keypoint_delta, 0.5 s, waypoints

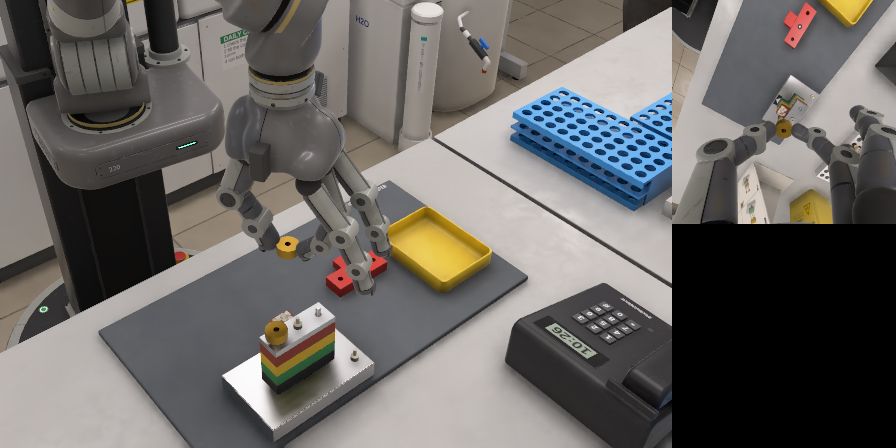R -42 561 637, 0 100 -1, 94 -1 -33, 19, tips 0 -22 175, 30 94 176, 0 20 177, -30 95 176. Base. Camera 769, 1 65 76, 100 -2 0

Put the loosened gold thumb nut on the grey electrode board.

R436522524526500508475500490t500510496i500500500m500482493r500500500 B500500500
